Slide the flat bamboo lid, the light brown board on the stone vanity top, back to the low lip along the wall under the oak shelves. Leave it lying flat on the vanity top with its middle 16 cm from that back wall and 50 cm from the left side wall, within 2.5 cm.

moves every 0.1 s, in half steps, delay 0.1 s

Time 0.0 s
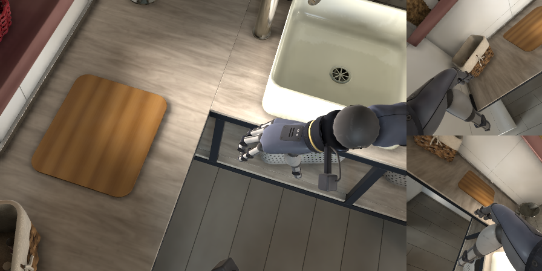C561 R547705347500600500405500533096t515488623i521606624m504606625r487607622l472604602e650661350 L490685267500600500595500467096t515512623i521394624m504394625r487393622l472396602e513686195

hold
Rm500498500
Ri498500500m500481499r500489501l500498501
Ri496500500m500456485r500458494l502476507
Ri495500500m502444462r502436467l506446496
Rm502458456r503448447l507438468
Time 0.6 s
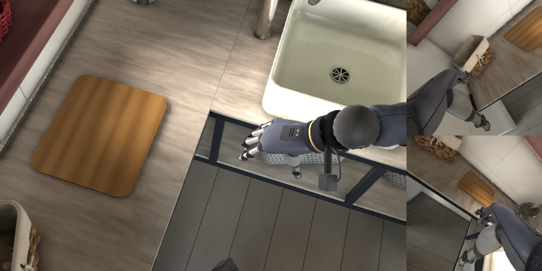C561 R547705347500600500405500533087t515488623i518605624m504574618r487579621l473590608e650661350 L490685267500600500595500467096t515512623i521394624m504394625r487393622l472396602e513686195

Ri498500500m502481468r502475456l504461454
Rl502488462
Rm500499493
Rm500500495r500501495l501501494
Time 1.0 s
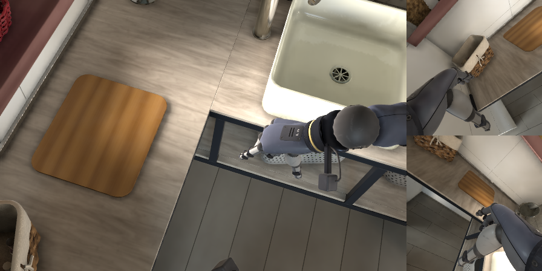C561 R547705347500600500405500533072t515488623i516605624m506543579r490539571l478539563e650661350 L490685267500600500595500467096t515512623i521394624m504394625r487393622l472396602e513686195

Rr500500498l500500498
R497500508500502500500r500500498
R492502518499506502500r500500498
R486502527499510504500r500500498e492516497
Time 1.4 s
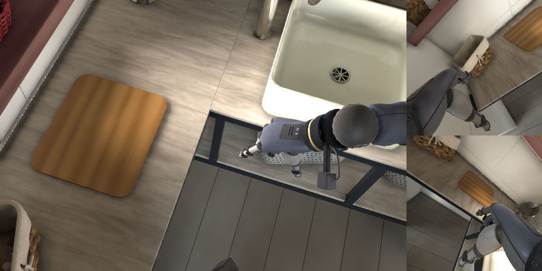C561 R547705348500600500406500534072t515488623i516605624m506544574r490539568l478539560e650661350 L490685267500600500595500467096t515512623i521394624m504394625r487393622l472396602e513686195

R483504538496512505500r500501499e491524495
R477504547496516507500r500501499e487524495
R472506556496518507500e482526498
R470508562495520509500e476530496
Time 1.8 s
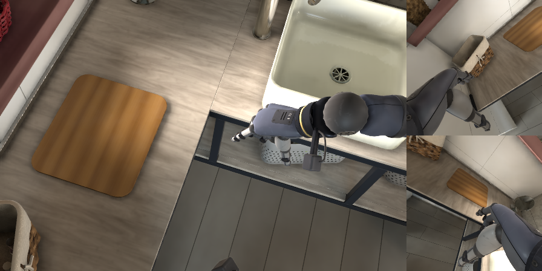C561 R542706357495600497410497544072t515488623i516605624m506544574r490540566l478539560e648665349 L490685267500600500595500467096t515512623i521394624m504394625r487393622l472396602e513686195

R467510567494524511500e472532497
R463512572492524510500e465534497
R460512573490524509500e456534498
R457514570490524511500e452534498
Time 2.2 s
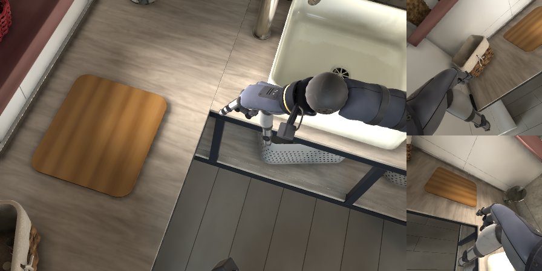C561 R535708373487599493419494559072t515488623i516605624m506544574r490540566l478539560e641672349 L490685267500600500595500467096t515512623i521394624m504394625r487393622l472396602e513686195

R453516569490524511500e446532498
R450516565489524509500e439528498
R444514559489522509500
R440512551490520509500
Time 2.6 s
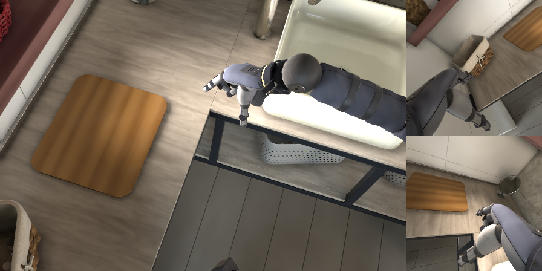C561 R524711388478597487432494573072t515488623i516605624m506544574r490540566l478539560e629678349 L490685267500600500595500467096t515512623i521394624m504394625r487393622l472396602e513686195

R438508546490518509500
R437506542489516509500e427502503
R437500536491516508500e428492505
R438494532494514506500e430490501
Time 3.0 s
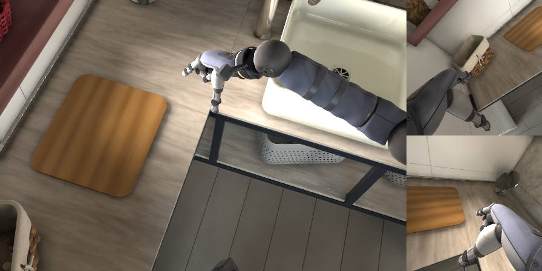C561 R510713398470594482442497581072t515488623i516605624m506544574r490540566l478539560e612681350 L489685267500600500595500467096t515512623i521394624m504394625r487393622l472396602e513686195

R438490525494512504500e430486499
R442486520494510504500e434482501
R447484518497508503500e441478499
R454482516497508503500e448476499
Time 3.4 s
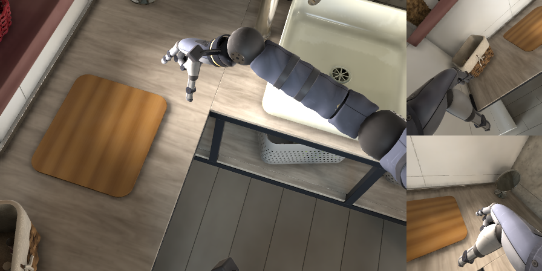C561 R497711404465592480449499586072t515488623i516605624m506544574r490540566l478539560e596678351 L489685267500600500595500467096t515512623i521394624m504394625r487393622l472396602e513686195

R460480512497508503500e456478500
R467480510499506502500e463480498
R474482508499504502500e469482498
R481486506e479486499
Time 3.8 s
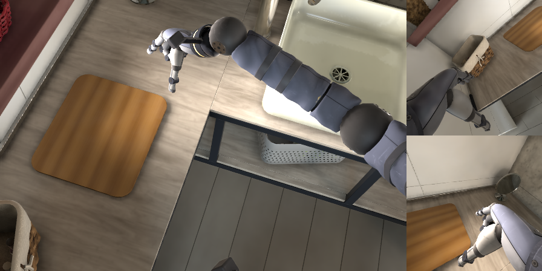C561 R488707407463591480453500588072t515488623i516605624m506544574r490540566l478539560e586673351 L489685267500600500595500467096t515512623i521394624m504394625r487393622l472396602e513686195

R489490502500502500500e487490500
R494494500
hold
hold
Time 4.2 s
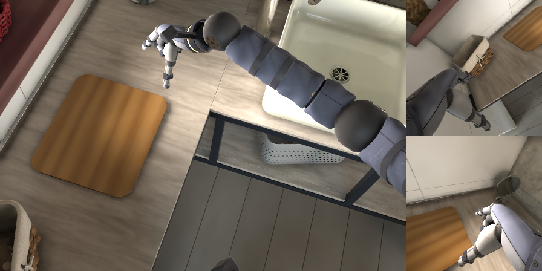C561 R486705407463591480454500589072t515488623i516605624m506544574r490540566l478539560e582670351 L490685267500600500595500467096t515512623i521394624m504394625r487393622l472396602e513686195

hold
R502502501 L501502498
R502510501e502512501 L501510498e500510500
R500522500e500526500 L500522500e499524502
R498536499e500538500 L500534500e499536502
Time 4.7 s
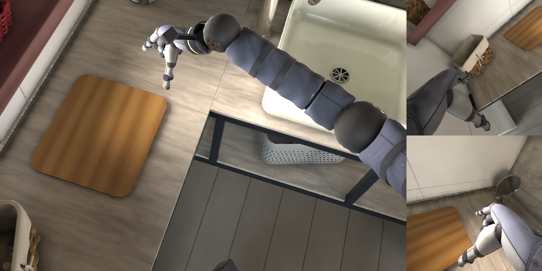C561 R486707408463591481454500589072t515488623i516605624m506544574r490540566l478539560e582671351 L490687267500600500595500467096t515512623i521394624m504394625r487393622l472396602e514687195

R498546499e500542500 L500544500e501544498
R500554500e501546498 L500554500e504548495
R502548501e501544498 L500550500e503546497
R500540500e500542500 L500542500e500542500
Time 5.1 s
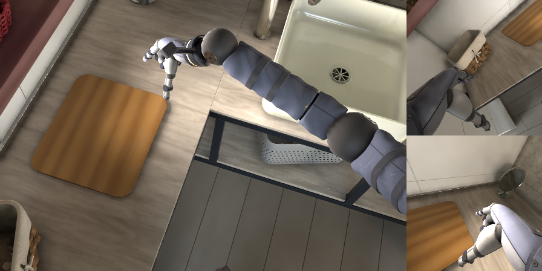C561 R486718408463591480454501589072t515488623i516605624m506544574r490540566l478539560e582680350 L490698267500600500595500467096t515512623i521394624m504394625r487393622l472396602e514696194

R500540500e500542500 L500542500e500542500
R500542500e500542500 L500542500e500542500
R500540500e500542500 L500540500e500540500
R500540500e500542500 L501540498e500540500
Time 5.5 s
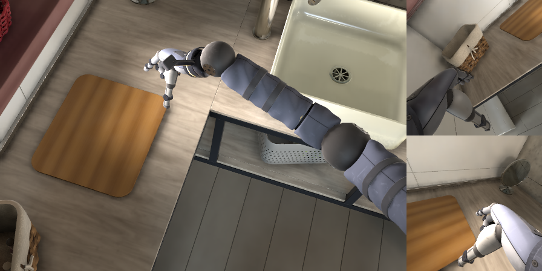C561 R486727408463591480454500589072t515488623i516605624m506544574r490540566l478539560e582689350 L489707267500600500595500467096t515512623i521394624m504394625r487393622l472396602e514706194

R500540500e502542501 L501540498e500542500
R501542498e502544501 L500542500e500544500
R500540500e502544501 L500542500e500542500
R500536500e500540500 L500536500e497538503
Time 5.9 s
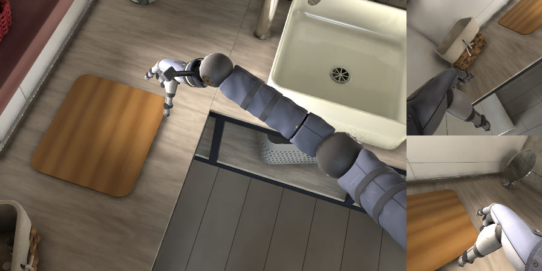C561 R486736408463591481454500589072t515488623i516605624m506544574r490540566l478539560e582699350 L490717267500600500595500467096t515512623i521394624m504394625r487393622l472396602e514715194

R500524500e501532503 L500524500e496530505
Re501516503
hold
hold
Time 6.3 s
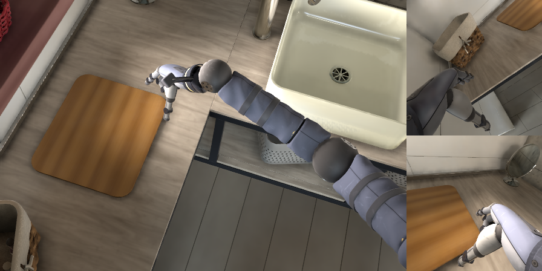C561 R486740408463591481454500589072t515488623i516605624m506544574r490540566l478539560e582706351 L489721267500600500595500467096t515512623i521394624m504394625r487393622l472396602e513721195

hold
hold
R499512497
R497520497
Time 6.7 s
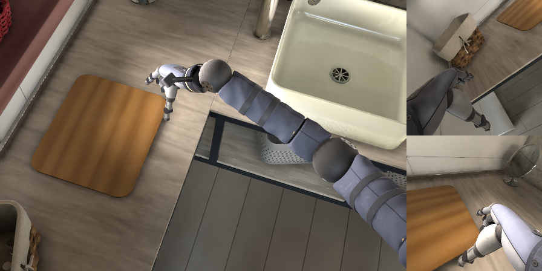C561 R486741408463591481454500589072t515488623i516605624m506544574r490540566l478539560e582705351 L489721267500600500595500467096t515512623i521394624m504394625r487393622l472396602e513721195

R499524497
R500522500
R500512500
hold
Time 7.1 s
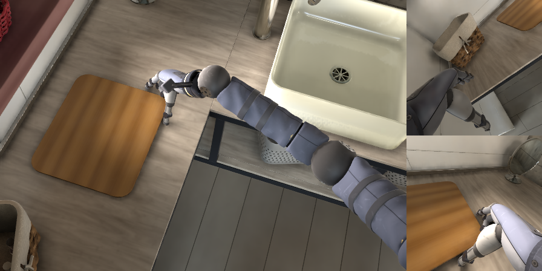C561 R486745407462591480454500589072t515487623i516606624m506544574r490540566l478539560e582707350 L490721267500600500595500467096t515512623i521394624m504394625r487393622l472396602e513721195

hold
R490500492
R478498484i499500500
R462498470
R447500458
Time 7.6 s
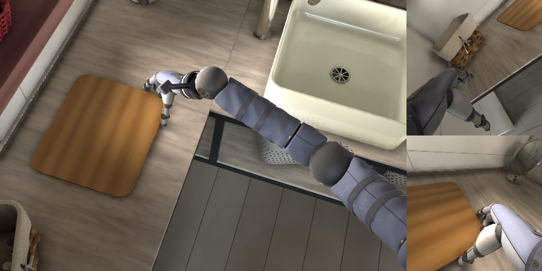C561 R484745406463591480454500589073t515487623i515606624m506544574r490540566l478539560e580707349 L490721267500600500595500467096t515512623i521394624m504394625r487393622l472396602e513721195

R438500451
R439500450500502500500t501502501i501498501
R454498461t502502501
R472498476t502503501i502497501
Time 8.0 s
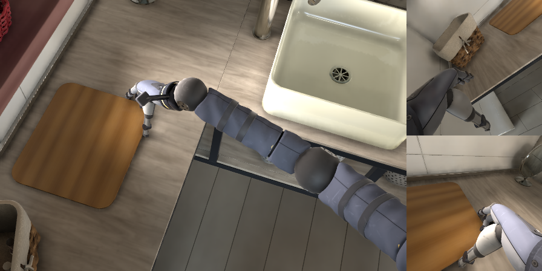C561 R472745397463591481455501589074t514486622i514608623m506544574r490540566l478539560e571706344 L490721267500600500595500467096t515512623i521394624m504394625r487393622l472396602e513721195

R487500489
Ri502497501
Ri501497501
hold
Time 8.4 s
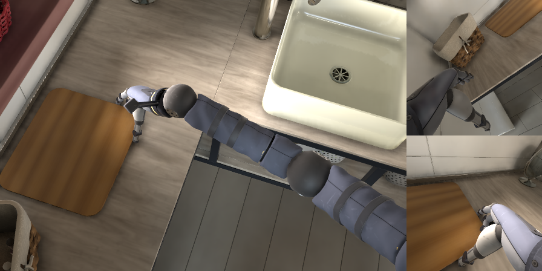C561 R468745394463591481455501590073t515487623i515606623m506544574r490540566l478539560e568706343 L490721267500600500595500467096t515512623i521394624m504394625r487393622l472396602e513721195

Rt501502501
hold
Ri500498501
R500500500
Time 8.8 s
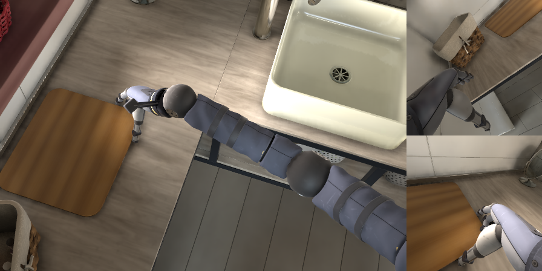C561 R468745394463591481455501589071t515488623i516605624m506544574r490540566l478539560e568706343 L489721267500600500595500467096t515512623i521394624m504394625r487393622l472396602e513721195

hold
R502496501
R507486504i500499500
R517470506t500499500
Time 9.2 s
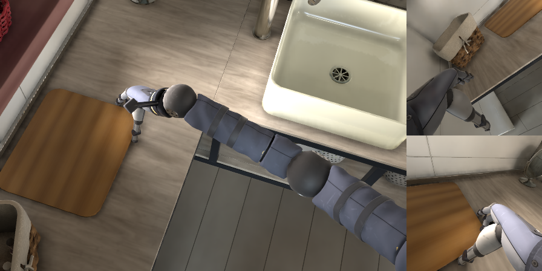C561 R468745394463591481455500589070t516489623i516604624m506544574r490540566l478539560e568706343 L489721267500600500595500467096t515512623i521394624m504394625r487393622l472396602e513721195

R534450501i500502499
R547434497
R555426494t499499500
R552430490
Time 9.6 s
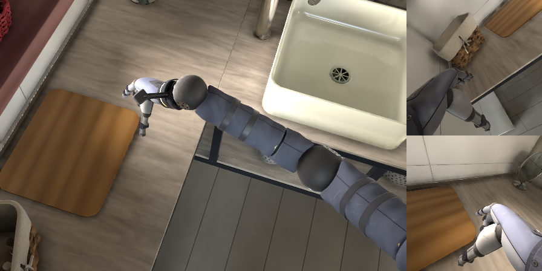C561 R474734394462591481456500590071t516488623i516605624m506544574r490540566l478539560e575706347 L489721267500600500595500467096t515512623i521394624m504394625r487393622l472396602e513721195

R537448490
R522468493
R510488497
hold
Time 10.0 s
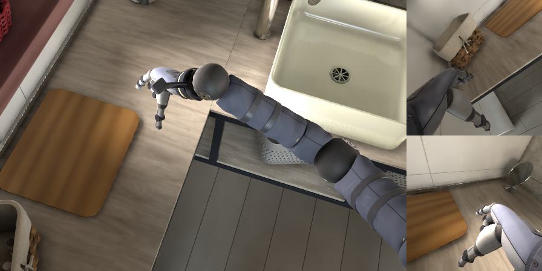C561 R483723392462591481456500590072t515488623i516605623m506544574r490540566l478539560e583706351 L490721267500600500595500467096t515512623i521394624m504394625r487393622l472396602e513721195

hold
hold
R500498500
hold
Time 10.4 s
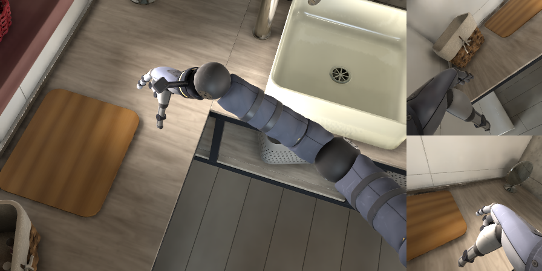C561 R483723392463591481455501590072t515488623i516605623m506544574r490540566l478539560e584706351 L490721267500600500595500467096t515512623i521394624m504394625r487393622l472396602e513721195

hold
hold
hold
hold
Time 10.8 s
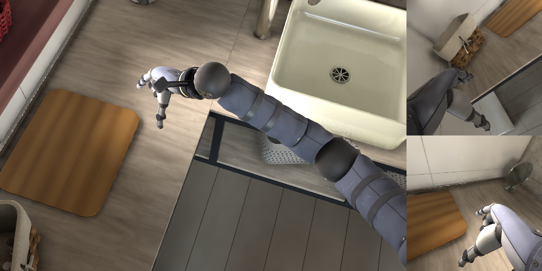C561 R483722392463591481455501589072t515488623i516605623m506544574r490540566l478539560e584706351 L489721267500600500595500467096t515512623i521394624m504394625r487393622l472396602e513721195

hold
hold
hold
hold
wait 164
done
